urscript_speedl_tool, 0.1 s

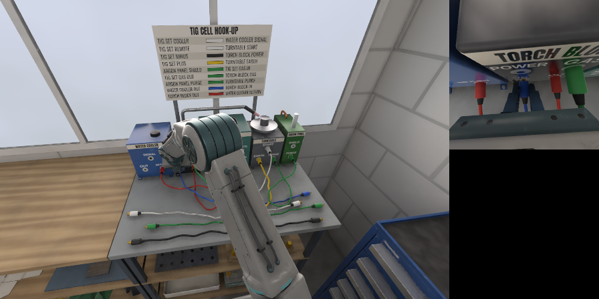R -209 594 650, -7 87 49, 99 0 14, 17. Base. Head -11 37. Camera 654, 0 60 80, 100 0 0

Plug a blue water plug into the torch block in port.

speedl(in_tool([0.018, 0.001, 0.010, 0.00, 0.00, 0.00]), a=5)
rq_move(254)
set_base([0.000, 0.000, 0.00])
set_head([0.00, 0.00])
